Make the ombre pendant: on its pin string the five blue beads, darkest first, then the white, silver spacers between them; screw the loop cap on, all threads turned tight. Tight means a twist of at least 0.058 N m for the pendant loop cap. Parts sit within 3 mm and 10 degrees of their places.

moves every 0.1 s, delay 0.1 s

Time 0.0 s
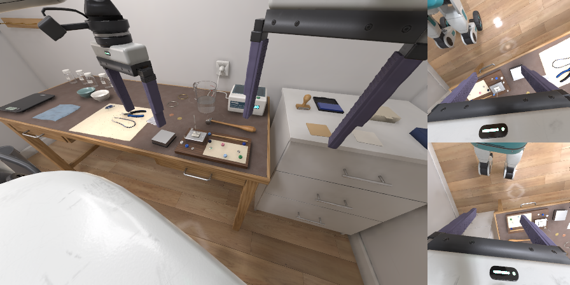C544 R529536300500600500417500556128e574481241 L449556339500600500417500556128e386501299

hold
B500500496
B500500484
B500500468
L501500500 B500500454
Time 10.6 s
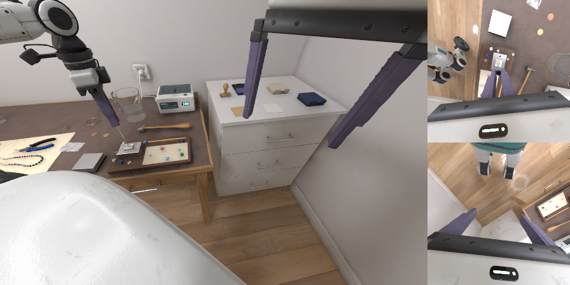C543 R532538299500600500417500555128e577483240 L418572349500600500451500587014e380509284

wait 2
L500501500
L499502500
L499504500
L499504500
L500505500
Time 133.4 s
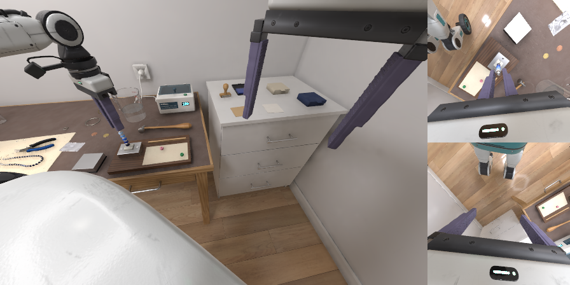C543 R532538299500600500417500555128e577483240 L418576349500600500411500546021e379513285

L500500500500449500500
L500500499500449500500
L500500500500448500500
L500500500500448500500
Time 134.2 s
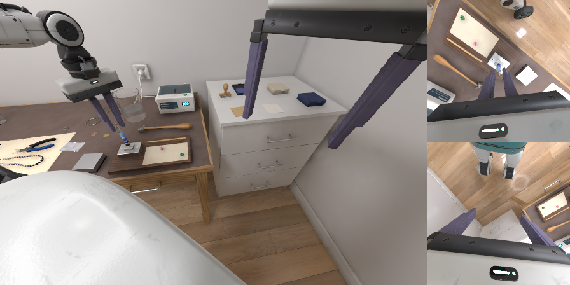C543 R532538299500600500417500555128e577483241 L418576349499600500447500415021e382504283

L500500500
hold
L500500500500501499478
hold
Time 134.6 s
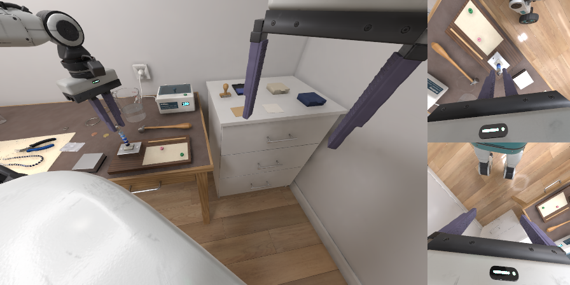C543 R532538299500600500417500555128e577483241 L418576349500600500457500410021e383503283

L500500500500500500500
hold
hold
hold
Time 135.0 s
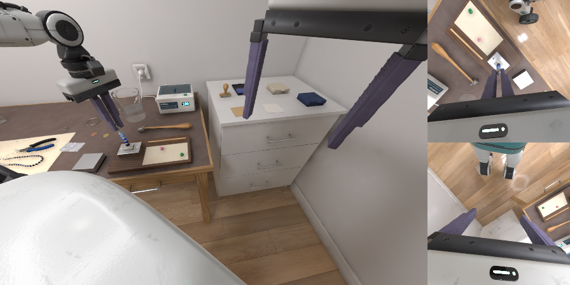C543 R532538299500600500417500555128e577483241 L418576349500600500457500410012e383503283

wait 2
L500500500500514500500
L500500501500530500500
L500500500500541500500
L500500500500547500500
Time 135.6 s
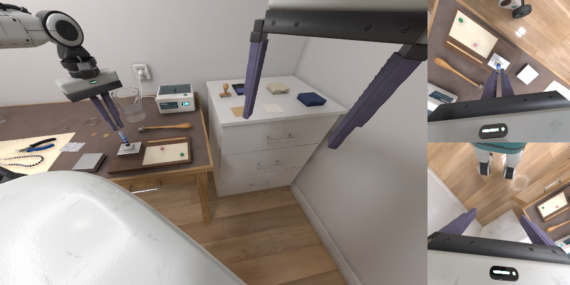C543 R532538299500600500417500555128e577483240 L418576349500600500425500433012e381506283

L500500500500550500500
L500500500500551500500
L500500500500551500500
L500500500500551500500
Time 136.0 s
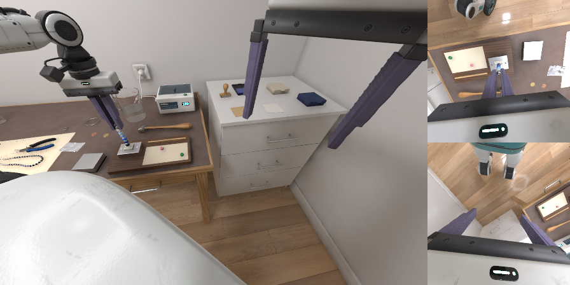C543 R532538299500600500417500555128e577483240 L418576349500600500400500504012e379511284

L500500500500551500500
L499500500500551500500
L499500500500551500500
L499500500500551500500
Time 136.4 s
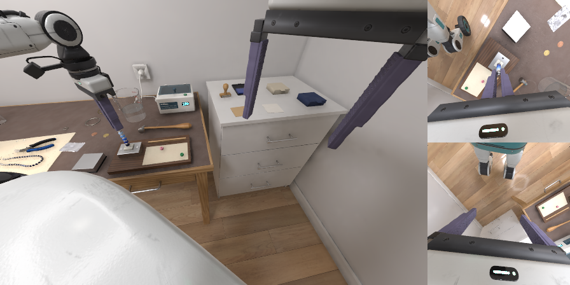C543 R532538299500600500417500555128e577483240 L418576349501600500432500574012e378515285

L499500500500551500500
L499500500500551501500
L499499501500551501500
L499499501500551500500
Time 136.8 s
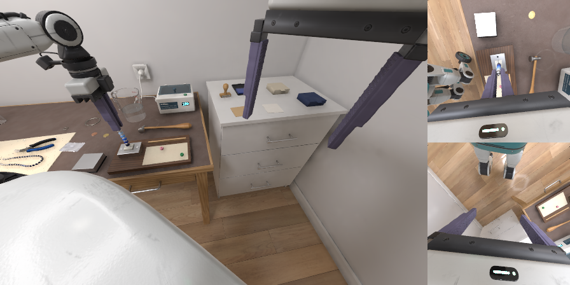C543 R532538299500600500417500555128e577483240 L418576349500600499504501600012e378518286

L499499501500551500500
L499499501501551500500
L499499501501551500500
L499499501501552500500
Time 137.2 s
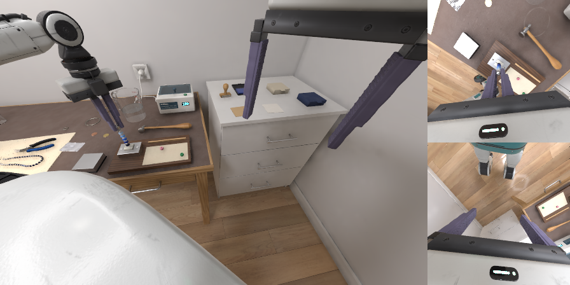C543 R532538299500600500417500555128e577483240 L418576349500600499573500568012e378520287

L499499501500552500500
L499499501500550500500
L499499502501543500500
L499499502501534500510
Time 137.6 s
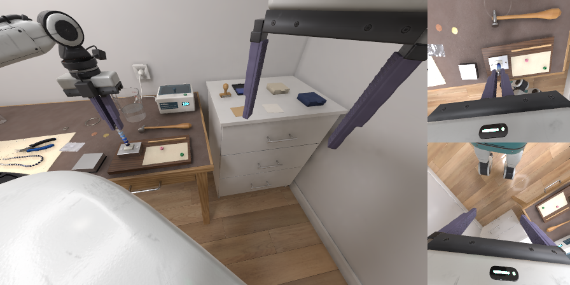C543 R532538299500600500417500555128e577483240 L418576349500600499600500501011e378522287

L500499502501519500500
L500499502501506500500
L500500500
hold
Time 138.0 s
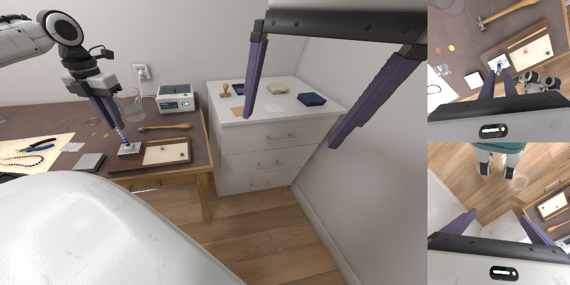C543 R532538299500600500417500555128e577483240 L418576349500600500599500484022e378522287

L500500500
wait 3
L500500500500486500500
L500500500500471500500
L500500500500460500500
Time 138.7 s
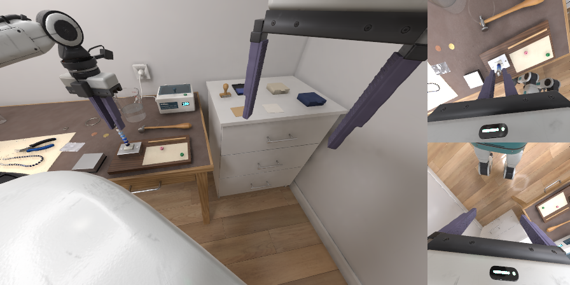C543 R532538299500600500417500555128e577483241 L418576349500600500600500499022e378521287

L500500500500452500500
L500500500500449500500
L500500500500449500500
L500500500500449500500
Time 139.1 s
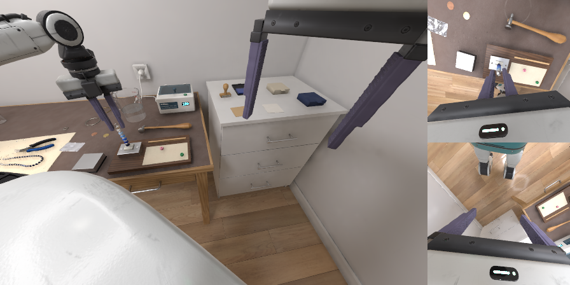C543 R532538299500600500417500555128e577483240 L418576349500600500576500565022e378519287

L500500500500449500500
L500500500500449500500
L500500500500449500500
L500500500500449500500
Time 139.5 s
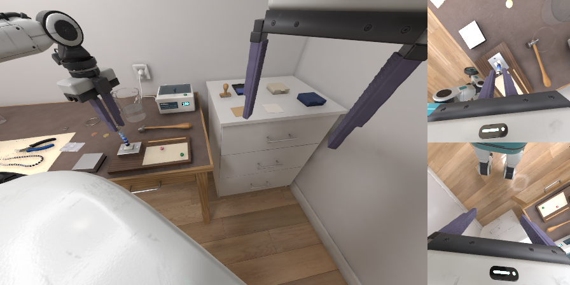C543 R532538299500600500417500555128e577483241 L418576349500600500508500600022e378517286

L500500500500449500500e500497498
L500500500500449500500
L500500500500448500500
L500500500500448500500
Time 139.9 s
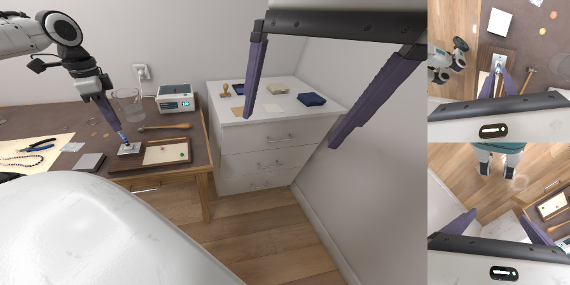C543 R532538299500600500417500555128e577483241 L418576349500600500435500576022e379514285

L500500500500449500500
L500500500500449500500
L500500500500449500500
L500500499500449500500
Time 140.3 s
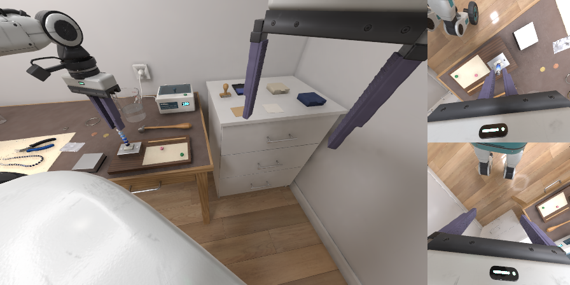C543 R532538299500600500417500555128e577483240 L418576349500600500400500508022e380511284

L501500500500449500500
L500499500500449500500
L500500500500450500500
L500500500500456500500
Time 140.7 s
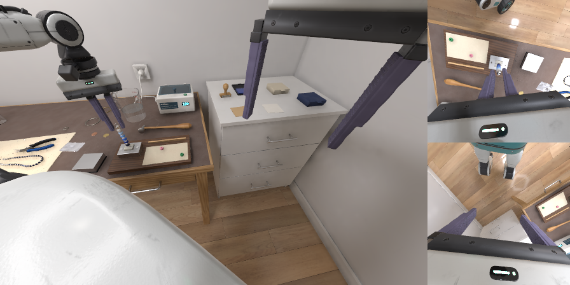C543 R532538299500600500417500555128e577483241 L418576349500600500424500435022e381506283

L500500500500466500500
L500500500500481500500
hold
hold
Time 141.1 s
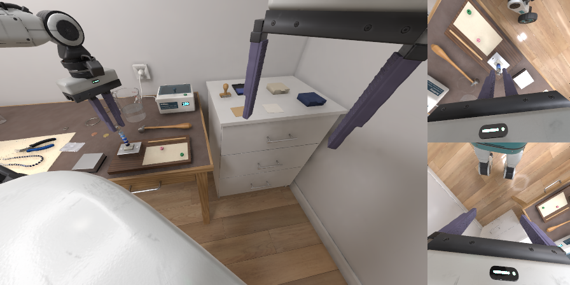C543 R532538299500600500417500555128e577483240 L418576349499600500457500410022e383504283

L500500500501500500478
hold
L500500500500500500500
hold
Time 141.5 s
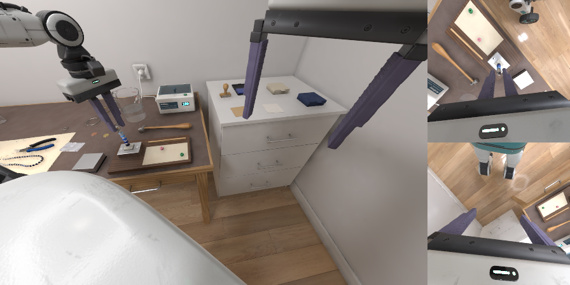C543 R532538299500600500417500555128e577483240 L418576349499600501457500410012e382503283

hold
hold
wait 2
L500500501500514500500
L500500501500530500500
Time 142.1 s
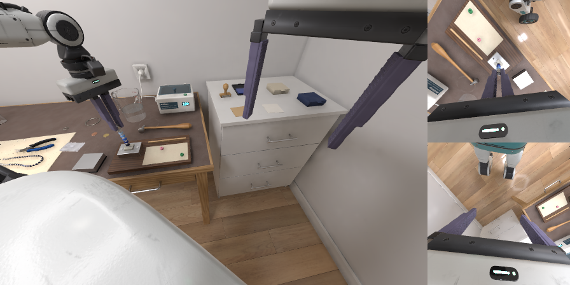C543 R532538299500600500417500555128e577483241 L418576349500600500449500414011e382504283

L500500501500541500500
L500500501500548500500
L500500501500551500500
L500500500500551500500
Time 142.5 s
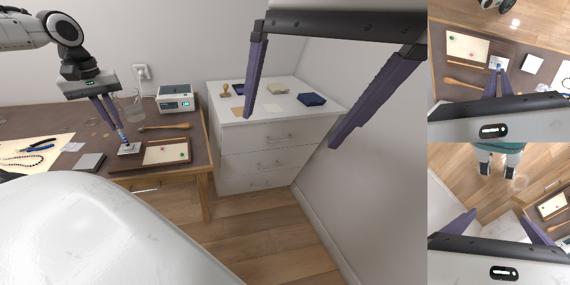C543 R532538299500600500417500555128e577483241 L418576349500600500410500457011e381508284

L500500500500551500500
L500500500500551500500
L500500501500551500500
L500500501500552500500
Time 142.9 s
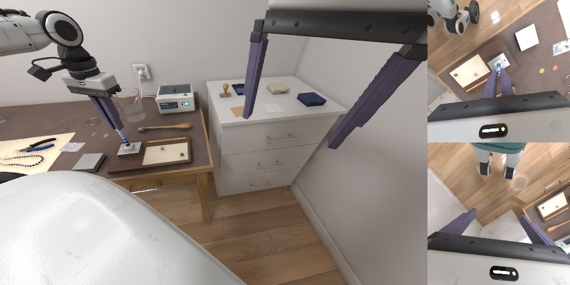C543 R532538299500600500417500555128e577483240 L418576349500600500409500542011e379513285

L500500501500551500500
L499500500500551500500
L499500501500551500500
L499500501500551500500
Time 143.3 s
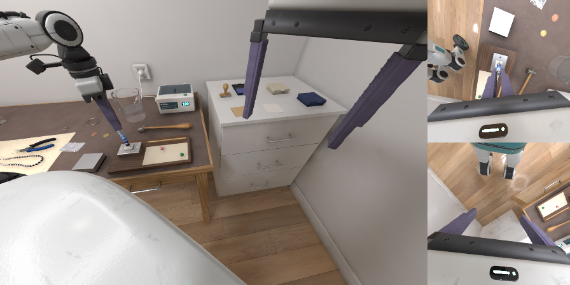C543 R532538299500600500417500555128e577483240 L418576349500600500466500594011e378517286

L499500501500551500500
L499500501500551500500
L499500501500551500500
L499500501500551500500
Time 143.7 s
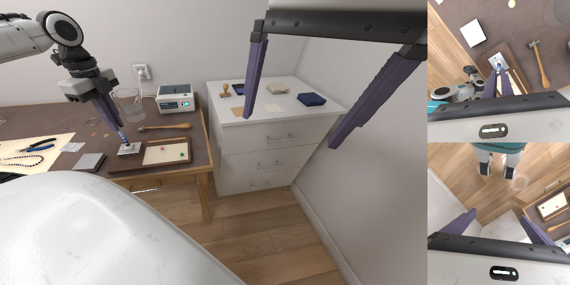C543 R532538299500600500417500555128e577483241 L418576349500600499542501591011e378519287

L499500501501551500500
L499500501501551500500
L499500501500551500500
L499499501500550500500
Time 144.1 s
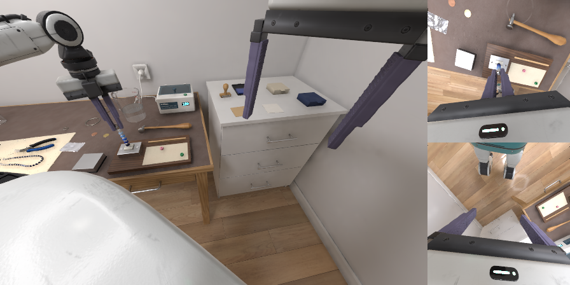C543 R532538299500600500417500555128e577483241 L418576349500600499594500535011e378521287

L499499501501544500500
L500499501501535500510
L500499501500519500500
L500499501500506500500
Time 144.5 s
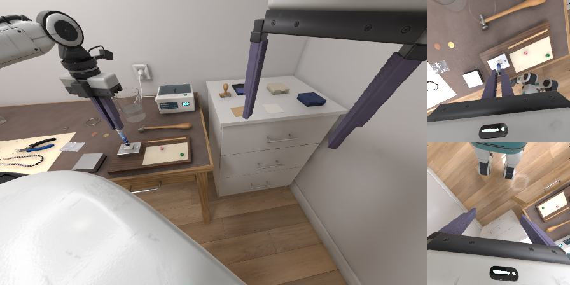C543 R532538299500600500417500555128e577483241 L418576349500600499599500484011e378522287

hold
hold
hold
L500501500
hold
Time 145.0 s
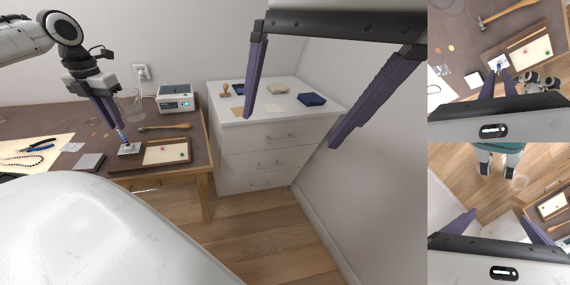C543 R532538299500600500417500555128e577483240 L418576349500600500599500484021e378522287

hold
hold
L500494500500492500496
L500490500500484500500
L500493500500476500500
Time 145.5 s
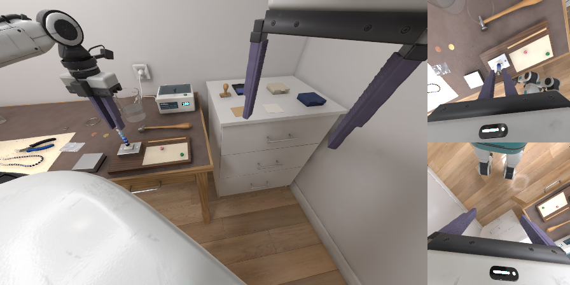C543 R532538299500600500417500555128e577483240 L418575349500600500600500492019e378522288

L500497500500468500500
L500499500500459500500
L500500500500452500500
L500500500500449500500
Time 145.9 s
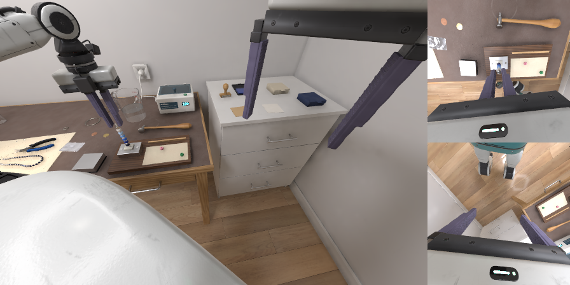C543 R532538299500600500417500555128e577483240 L418573349500600500593500536017e378521288

L500500500500449500500
L500500500500449500500
L500500500500449500500
L500500500500449500500e500497498
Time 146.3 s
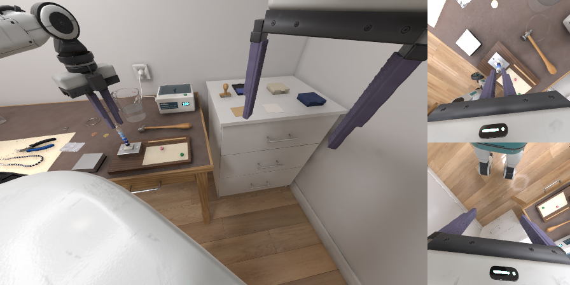C543 R532538299500600500417500555128e577483241 L418573349500600500532500595017e378518286

L500500500500448501500
L500500500500448501500
L500500500500449500500
L500500500500449500500
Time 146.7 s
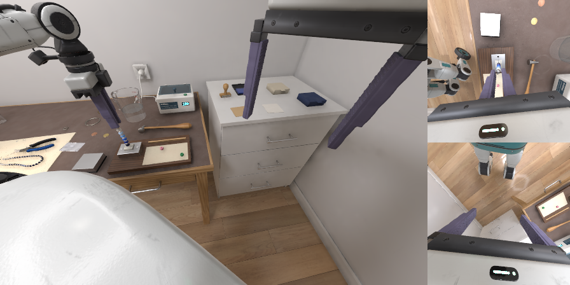C543 R532538299500600500417500555128e577483240 L418573349500600500455500589017e379516286

L500500500500449500500
L500500500500449500500
L500500500500448500500
L500500500500448500500
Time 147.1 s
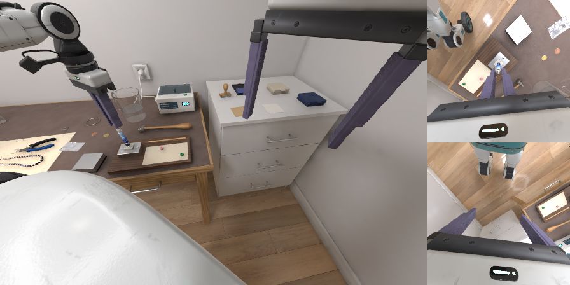C543 R532538299500600500417500555128e577483240 L418573349500600500405500532017e379512285

L500500500501449500500
L500500500501449500500
L500500500500450500500
L500500500500456499500
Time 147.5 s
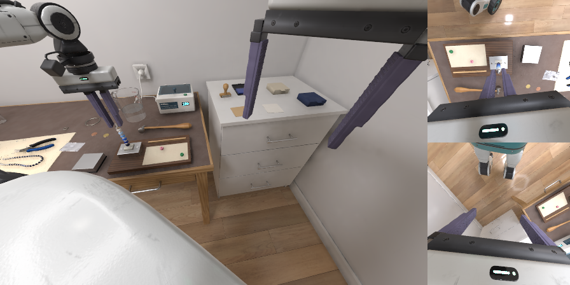C543 R532538299500600500417500555128e577483240 L418573349499600500410500455017e381507284

L500500500500465500500
L500500500500481500500
L500500500500494500500
hold
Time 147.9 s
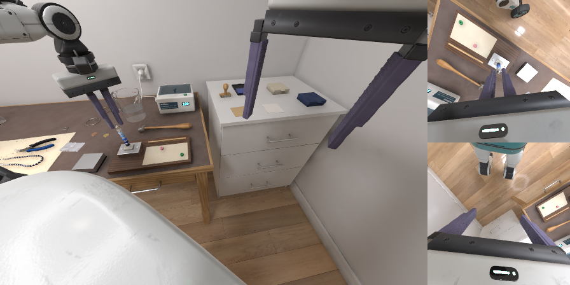C543 R532538299500600500417500555128e577483241 L418574349500600500437500423017e382505283

L500500500500500500493
hold
hold
hold
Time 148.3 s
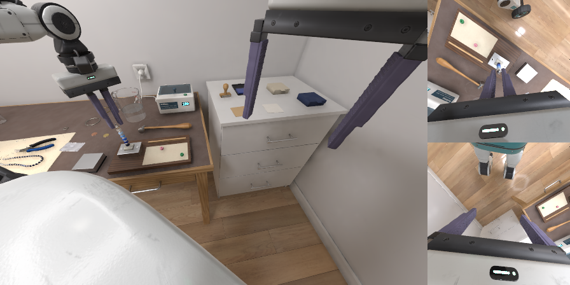C543 R532538299500600500417500555128e577483241 L418574349500600500437500422010e382505283

L500500500500500500496
hold
L500500500500500500497
hold
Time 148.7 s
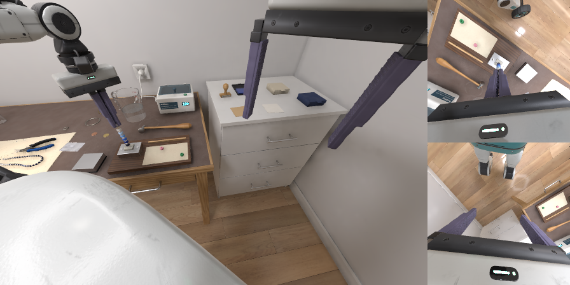C543 R532538299500600500417500555128e577483240 L418574349499600500437500422002e382505283

hold
L500500500500515500500
L500500500500530499500
L500500500500540499500
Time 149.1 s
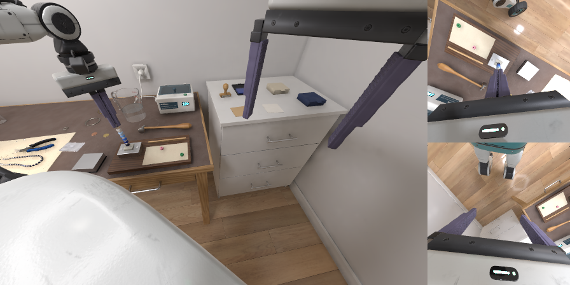C543 R532538299500600500417500555128e577483240 L418574349500600500421500438002e381507283

L500500500500547500500
L500500500500551500500
L500500500500551500500
L500499500500551500500
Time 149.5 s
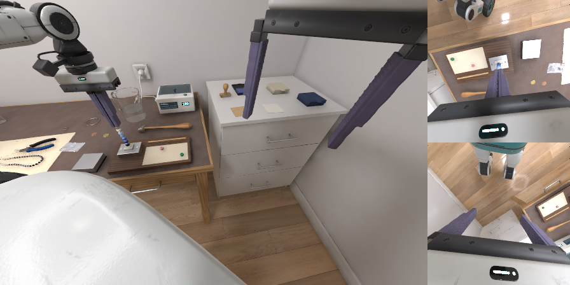C543 R532538299500600500417500555128e577483240 L418574349501600500400501508002e379512284

L500499500500551500500
L499499500500551500500
L499499500500550500500
L499499500501544500500
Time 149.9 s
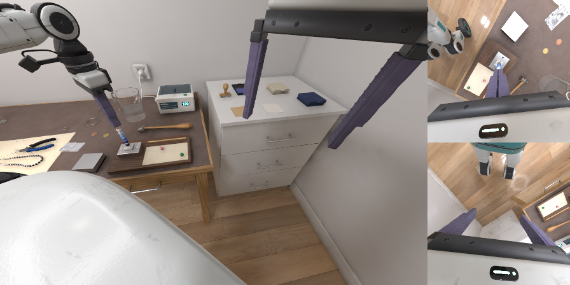C543 R532538299500600500417500555128e577483240 L418574349501600499434501575002e379516286

L499499500501537500500
L499499500501530501500
L499499500500524501500
L499499501500519501500
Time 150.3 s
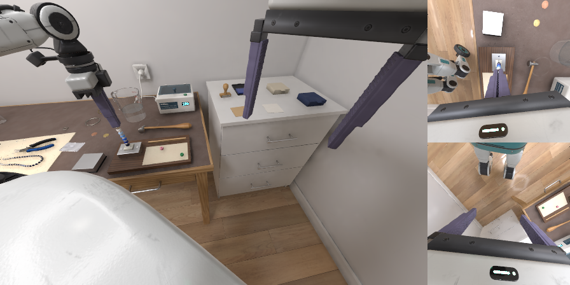C543 R532538299500600500417500555128e577483240 L418574349500600500476500597002e378517286

L499499501500515500500
L499499501501509500500
hold
hold
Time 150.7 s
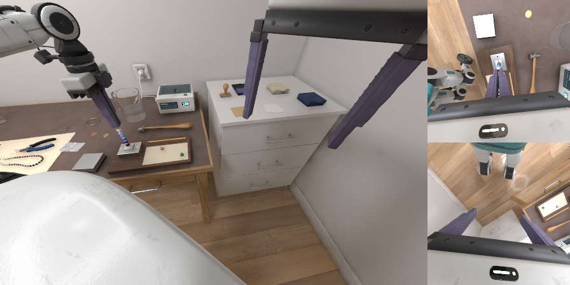C543 R532538299500600500417500555128e577483240 L418574349500600500490500600003e378518286

L499499501500500500532
hold
hold
hold
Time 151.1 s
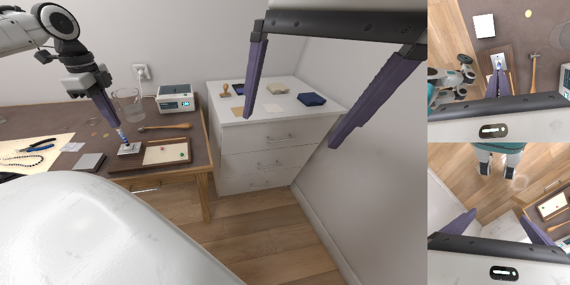C543 R532538299500600500417500555128e577483240 L418574349501600499490501600003e378518287

hold
hold
hold
L500494499
